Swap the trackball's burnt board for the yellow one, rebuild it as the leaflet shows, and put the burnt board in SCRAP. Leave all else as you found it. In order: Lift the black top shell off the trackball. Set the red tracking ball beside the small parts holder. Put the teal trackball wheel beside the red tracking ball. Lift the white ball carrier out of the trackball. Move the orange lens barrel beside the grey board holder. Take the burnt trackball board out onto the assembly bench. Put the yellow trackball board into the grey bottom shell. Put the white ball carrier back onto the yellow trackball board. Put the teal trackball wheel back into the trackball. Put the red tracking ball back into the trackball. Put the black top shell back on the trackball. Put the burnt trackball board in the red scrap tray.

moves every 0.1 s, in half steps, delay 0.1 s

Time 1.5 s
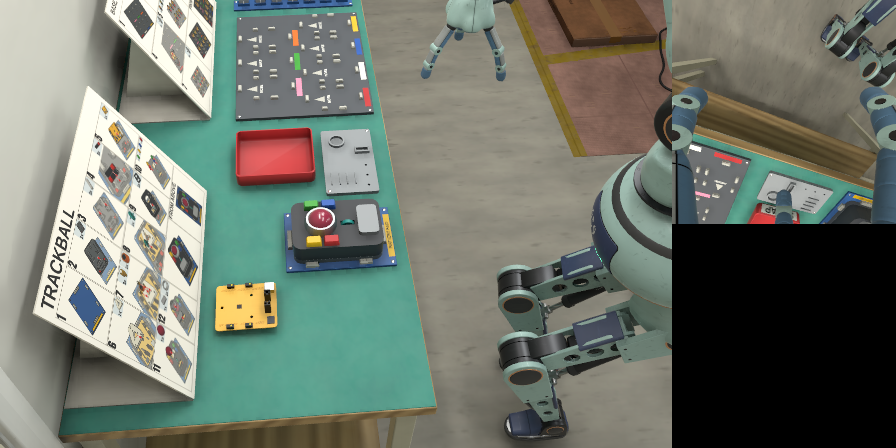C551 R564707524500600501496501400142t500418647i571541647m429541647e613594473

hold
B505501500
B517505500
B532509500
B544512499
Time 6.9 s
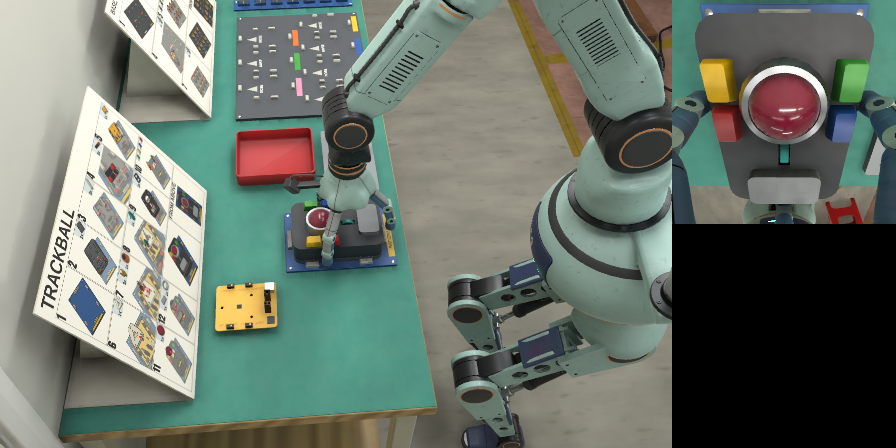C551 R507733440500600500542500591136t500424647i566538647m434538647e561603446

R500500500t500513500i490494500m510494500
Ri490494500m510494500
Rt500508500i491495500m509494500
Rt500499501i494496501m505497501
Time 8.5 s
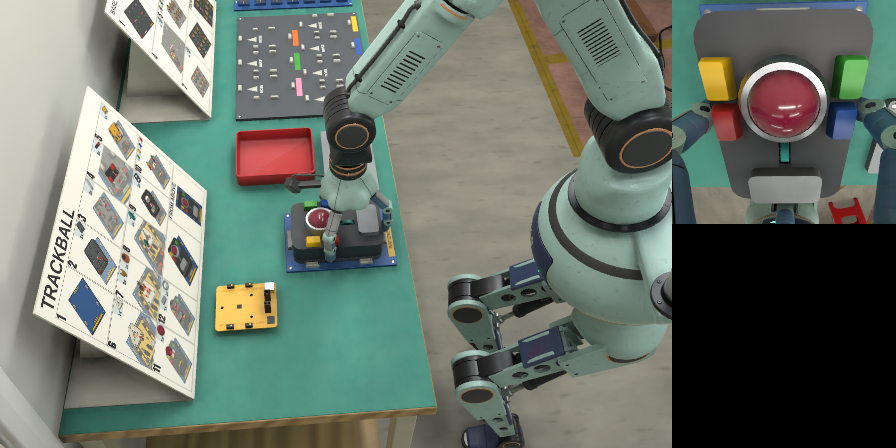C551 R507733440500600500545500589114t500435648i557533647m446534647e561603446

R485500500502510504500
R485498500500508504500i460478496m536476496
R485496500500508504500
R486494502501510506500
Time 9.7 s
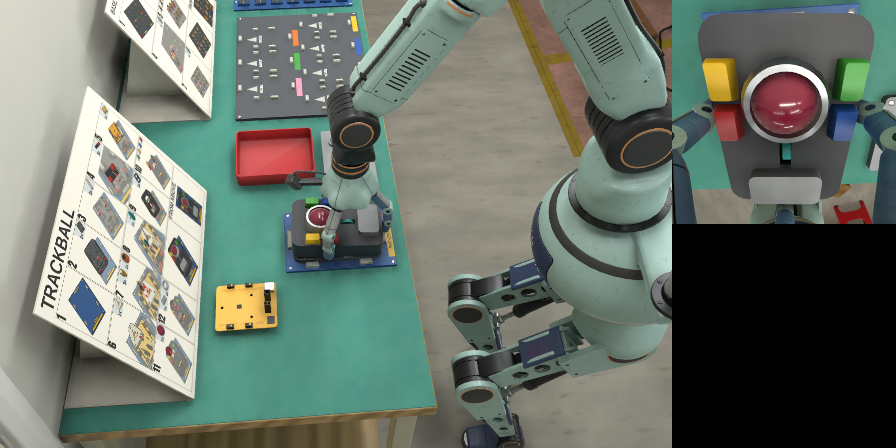C551 R507732439497600500547501588114t500436648i556535647m444534647e563602446

R487496501500504504500
R490498502499500503500
R493500503500498500500i464474496m539478496
R497500503499496498500
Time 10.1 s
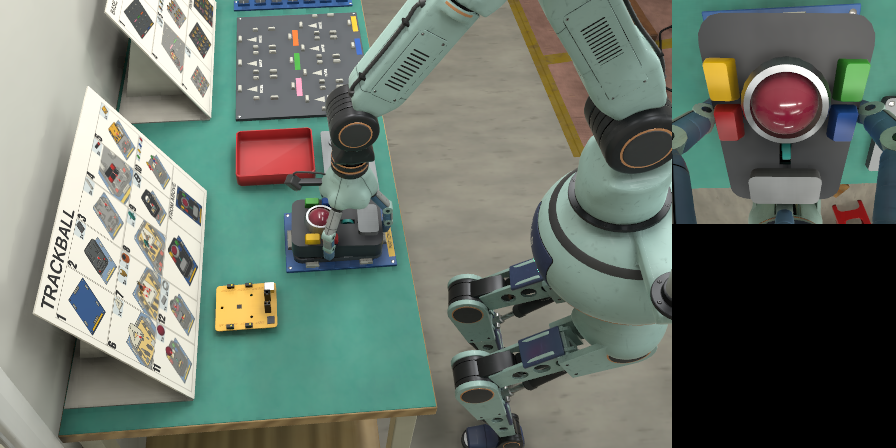C551 R507732440498600500546501589114t500436648i556535647m444533647e563602446

R502500504499494498500m540480495
R503500503
hold
R500498500t500527500m537481496
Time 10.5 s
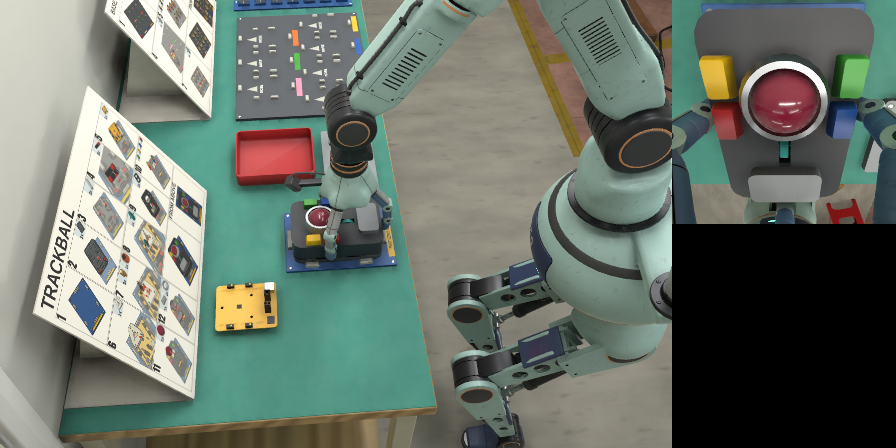C551 R507732440499600500543500590114t500435648i557533647m446533648e562602446

hold
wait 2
R502494499
R501490497502502499500
R501486497
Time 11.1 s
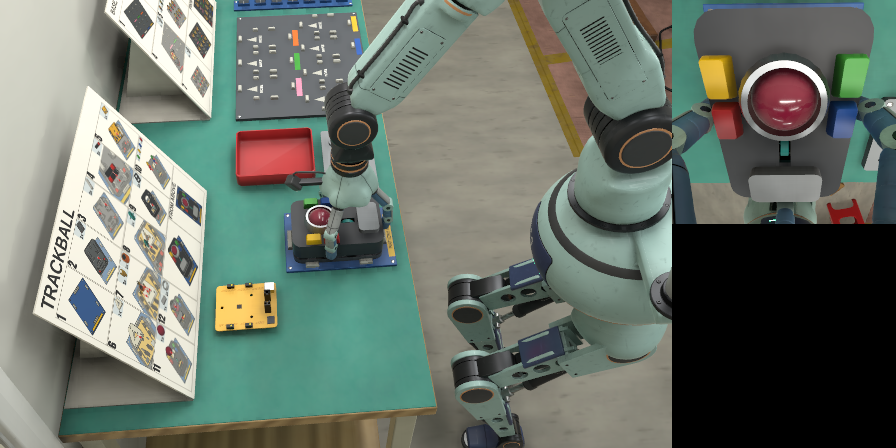C551 R508731440499600500543500590114t500435648i558533647m446533648e563602446

R500480500
R500466500
R501452497
R503436481
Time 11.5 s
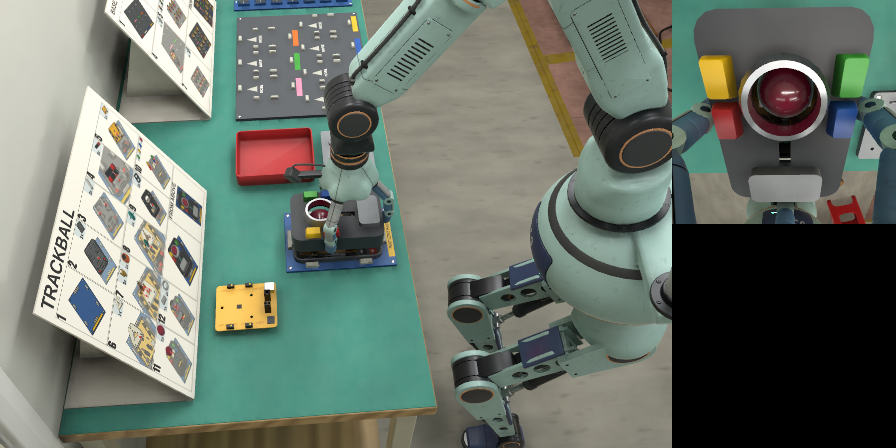C551 R508725440500600501544500590114t500435648i558533647m446533648e566600446

R505430461
R508452433
R510482413
R510496399
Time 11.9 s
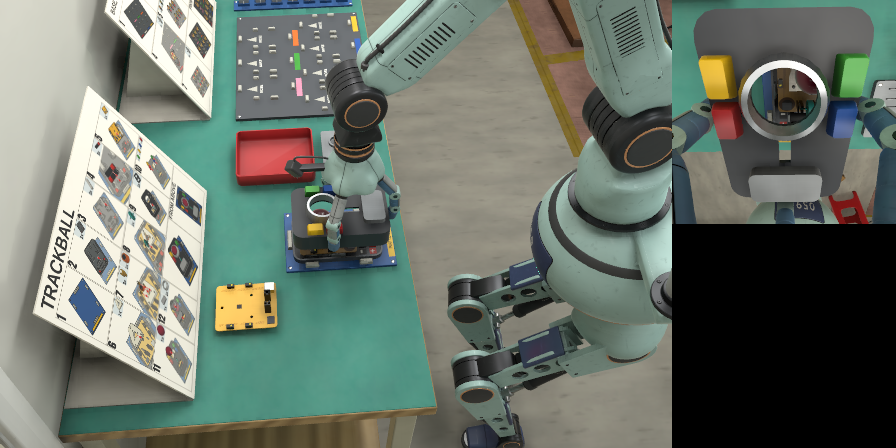C551 R509714426499600501544499590114t500435648i558533647m446533648e574596443

R512500398
R513500400
R513500400
R512500398
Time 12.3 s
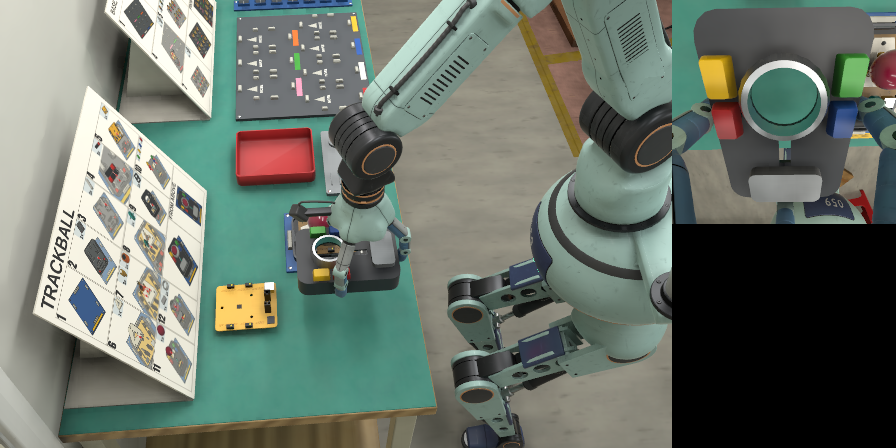C551 R512714404500600501544499590114t500435648i558533647m446533648e572597436

R511504401
R511522410
R510546423
R505566452
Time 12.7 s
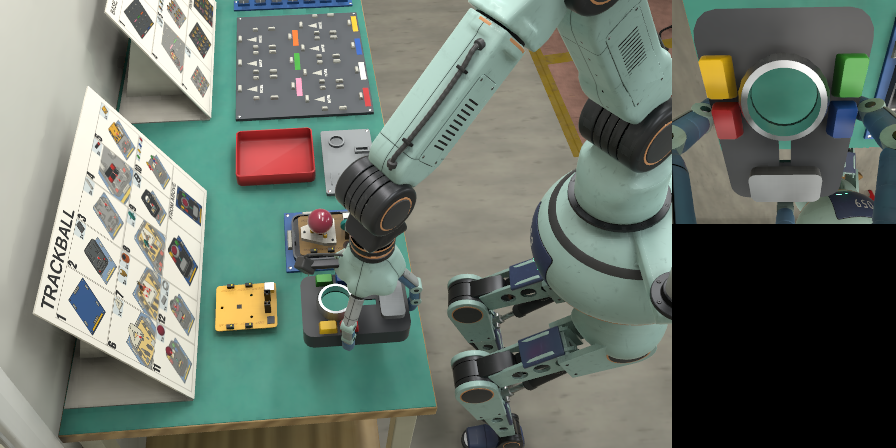C551 R514717386500600501544499590114t500435648i558533647m446533648e569600429

R501576482
R501566497
R501546502
R501530502
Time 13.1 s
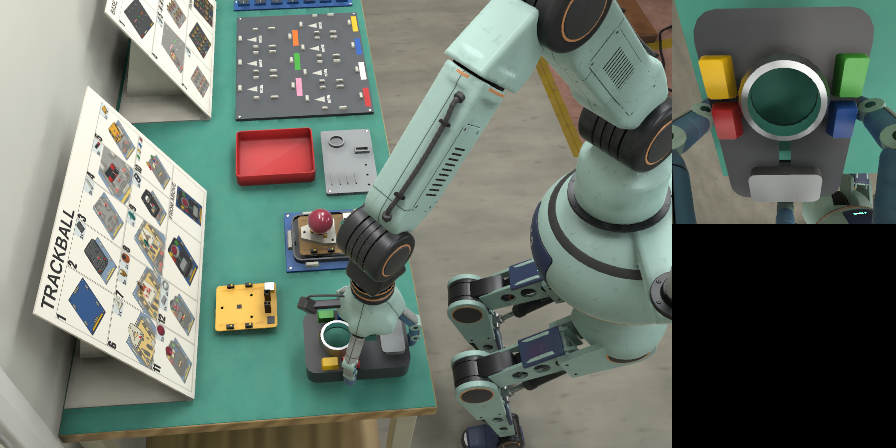C551 R515732381500600500544500590114t500435648i558532647m446533648e561608421

R501522502
R500518500
R500518500t500520501i470482499m528486498
Rt500507501i490494501m509495501
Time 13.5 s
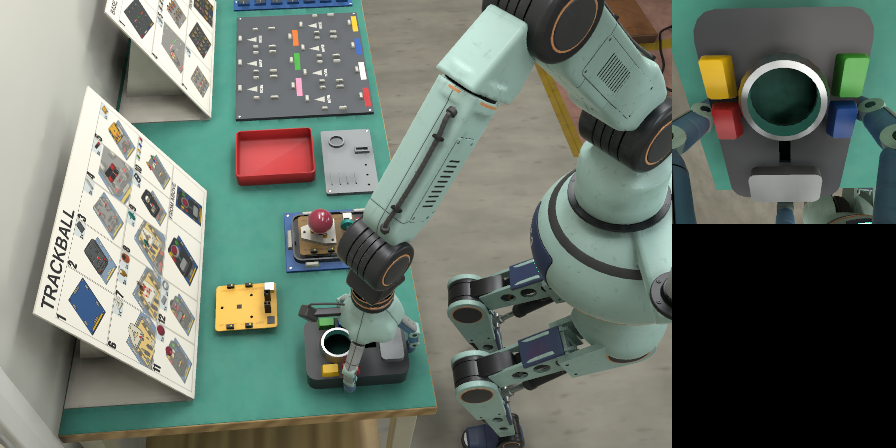C551 R515737381500600500544500590114t500435648i558533647m446533648e560610420

Rt500499500i501500500m499500500
Rt500497500i503501500m497501500
Rt500495500i504502501m496502501
R500504500t500492499i506504500m492504500
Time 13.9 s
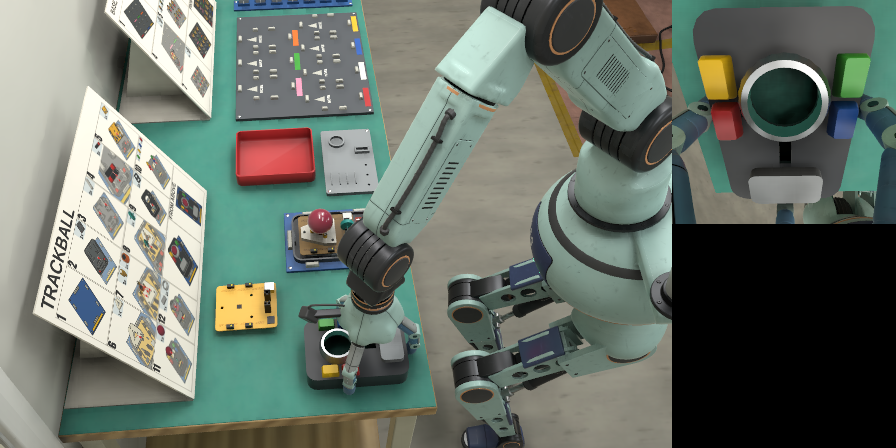C551 R515737381500600500544500590120t500432648i561534647m444534647e559610420

hold
Rt500497499i501501499m495501499
hold
Rt500501500
hold
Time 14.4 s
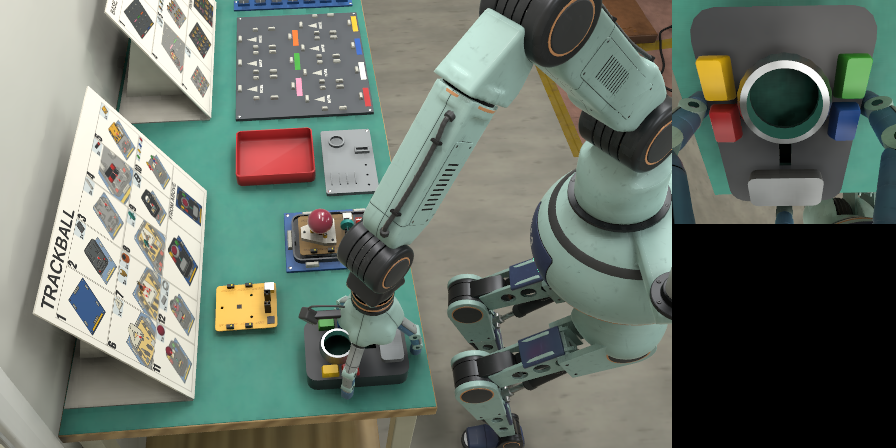C551 R515738381500600500544500590132t500425647i564537647m436537647e559611419

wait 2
R500482500
R500462500
R500436500
R499418503t500506500i494497500m504498500
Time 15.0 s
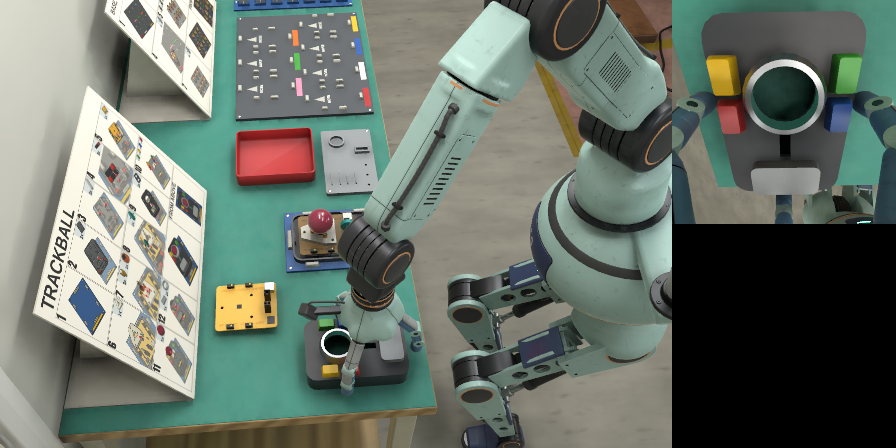C551 R515732382500600500544500590132t500426647i564537646m436537647e563607422

R494420516500502500500t500512500i489494500m510495500
R487438534500508500500i489494500m509495500
R479466562501516497500t500508500i489494500m509495500
R472488585501522497500t500505500i489494500m509494500
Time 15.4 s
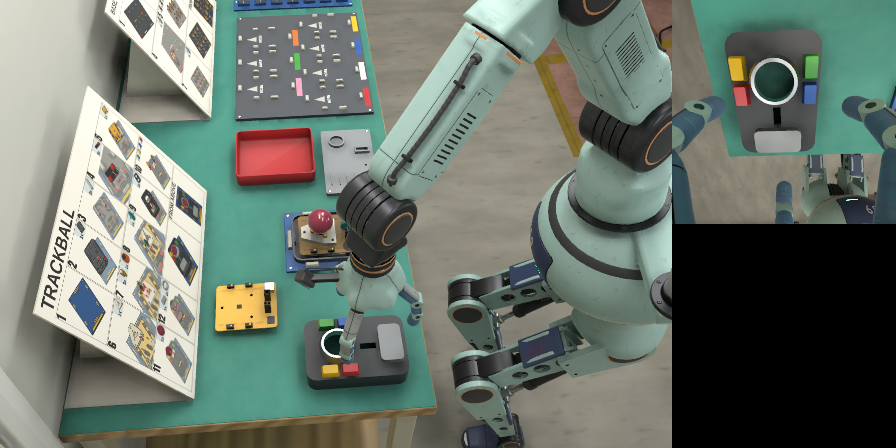C551 R513717385499600500546501589113t500436647i555532646m444533647e568601427

R468498595500526500500t500504500i489494500m509494500
R468500597501526502500t500505500i489494500m509494500
R467502600502526499500t500507500i489494500m510495500
R467500598502524499500t500509500i490494500m510495500
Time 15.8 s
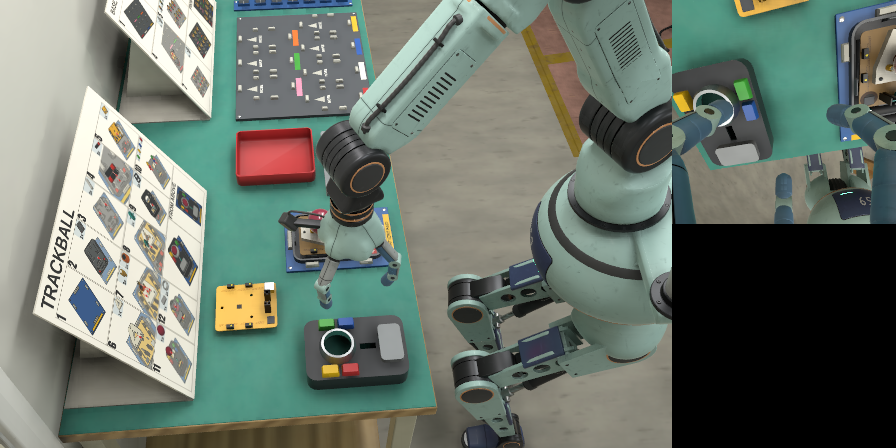C551 R506716408500600500564500577089t500442647i542524647m455526647e568600437

R467500598501524502500t500509500i490494500m510494500
R467500598501526502500t500508500i496497500m510494500
R471500587502526499500t500511500i496498500m505497500
R475502572502522499500t500512500i498499500m505497500
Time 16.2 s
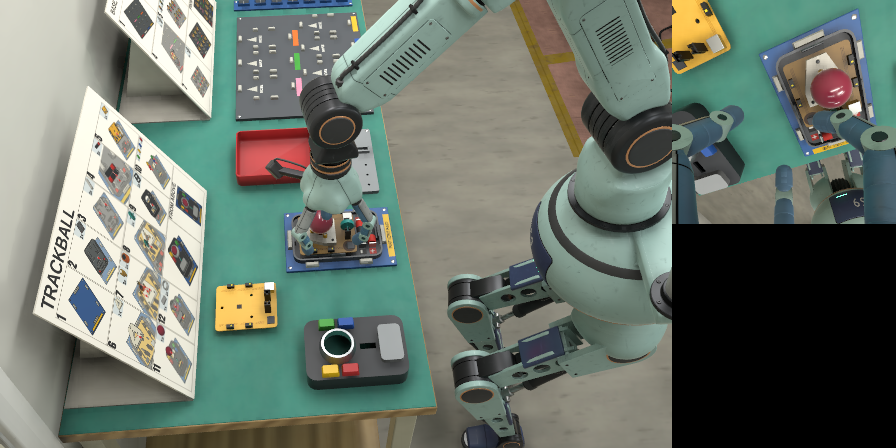C551 R500716427500600499576501565068t500452647i532519647m465520647e566600442

R482508549503512501500t500502500i496498500m504498499
R491512530503504501500t500509498i485491496m516491495
R497508512t500504499i496498499m505497499
Rt500514497i488493496m512493496
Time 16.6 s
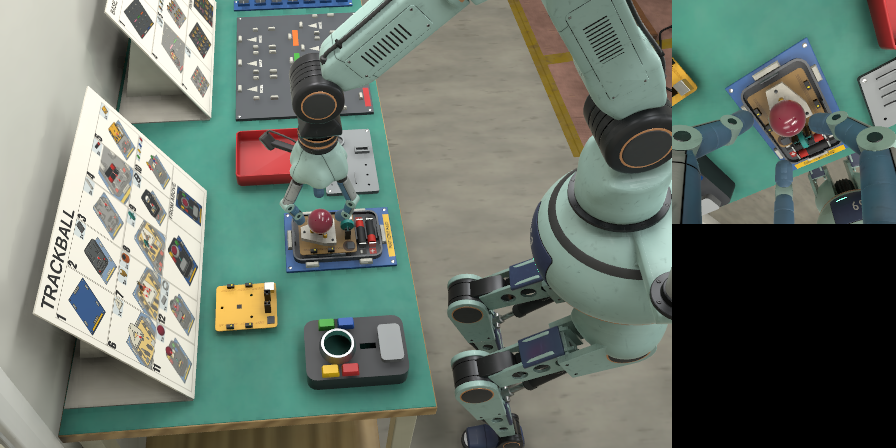C551 R496717439500600500582500557053t500460647i528516646m472516646e564602446

R500500500500500500500t500500501i508505502m492504502
hold
hold
R500514500m496503501
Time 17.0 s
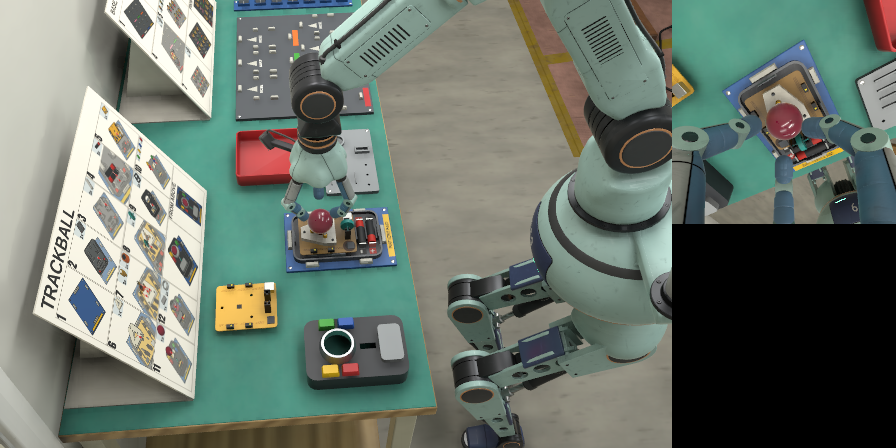C551 R496718439500600500582500557046t500467646i526515646m474515646e563602446

R498528501
R498538501
R500542500
R500536500
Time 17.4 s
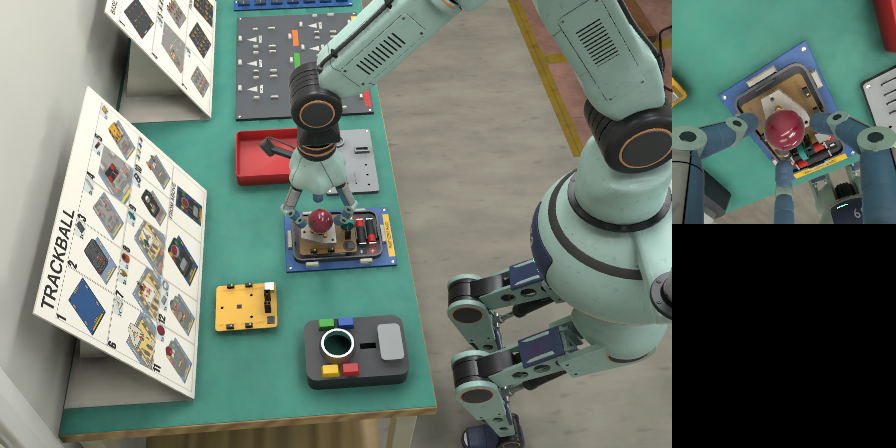C551 R495724439500600500582500557054t500465647i530518647m470518646e559605446

R502526499
R502514499
hold
hold
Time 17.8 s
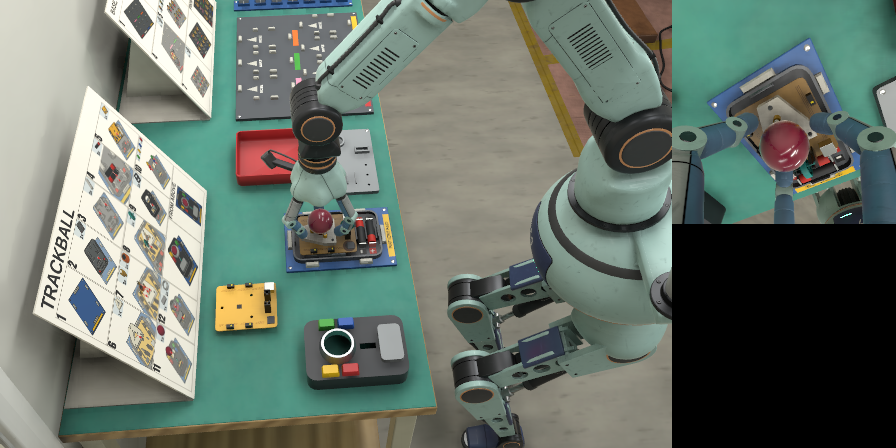C551 R495729439500600500582500557054t500465647i530518647m470518646e557606445

Rt500505500i496497500m504497500
hold
Rt500505500i496497500
Rt500505500i495498500m504498500
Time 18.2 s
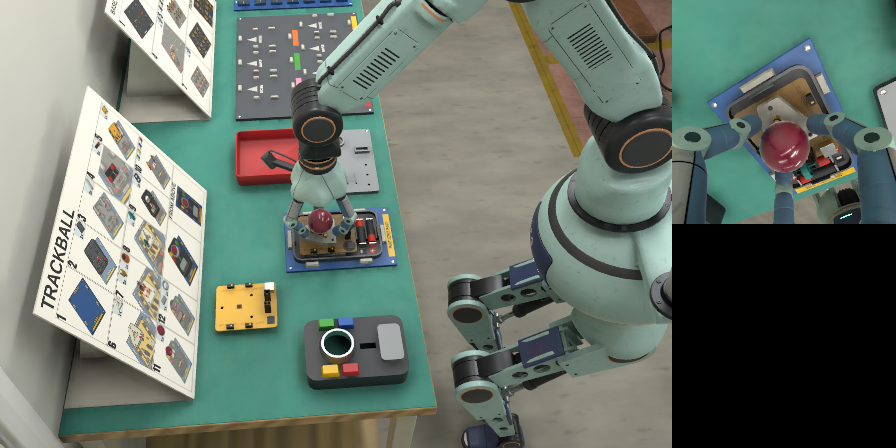C551 R495729439500600500582500557045t500470647i527515647m473515646e557606445

Rt500506498i492496497m508496497
Rt500502500i497499500m503499500
Rt500506498i492495497m508495497
Rt500511497i487492495m513493495
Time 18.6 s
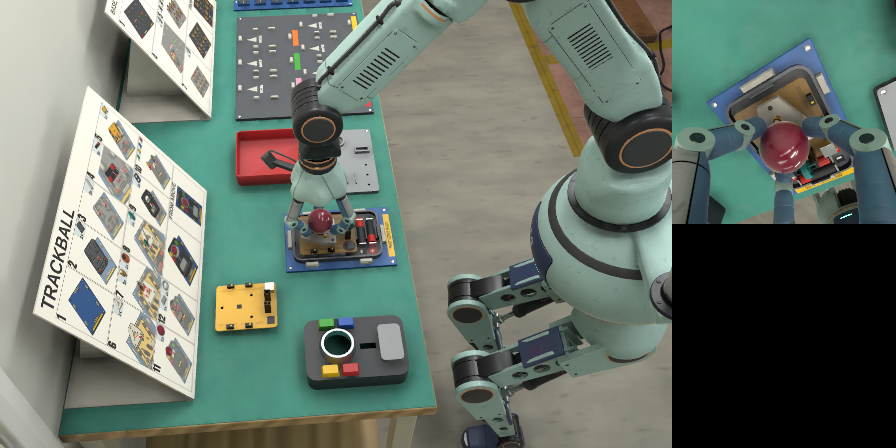C551 R495729439500600500582500557039t500473646i524514646m476514646e557606445

Rt500513495i484491493m516491493
Rt500510496i487493494m513493494
Rt500508497i489494496m510494496
Rt500505498i492495497m508495497
R500498500i493496497m507496497
R499490503t500505498
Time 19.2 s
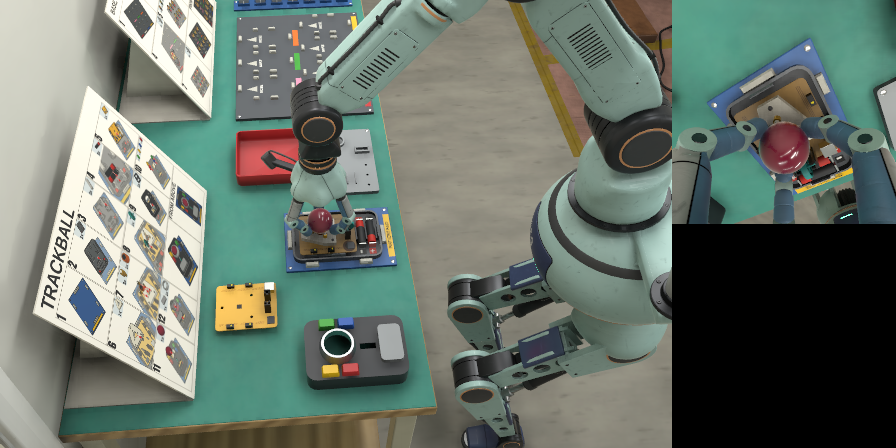C551 R495729439500600500582500557036t500474646i523513646m477513646e558606445

R500472504
R501458513t500506498i491495497m508496497
R506462543t500508498m509495497
R510476577t500508497i490494496m510495496
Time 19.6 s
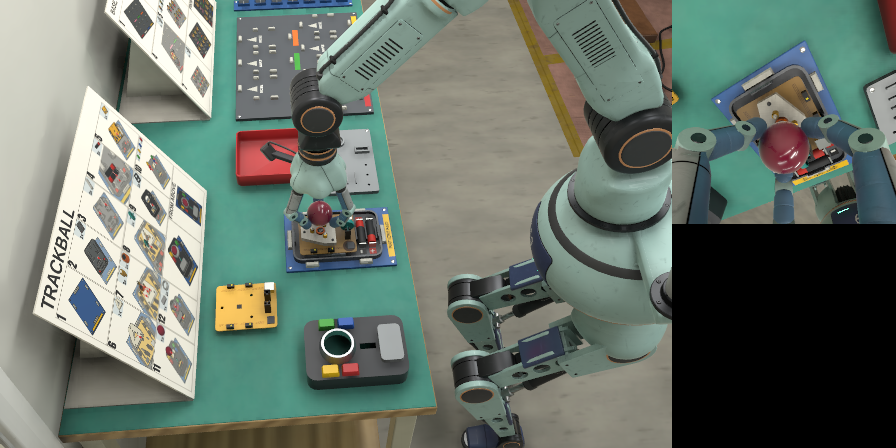C551 R495722441500600500582500557037t500474646i523513646m477513646e562603447

R512488595
R511498600t500507498i491495497m509495497
R511500600500502500500t500506498m508495497
R513500599
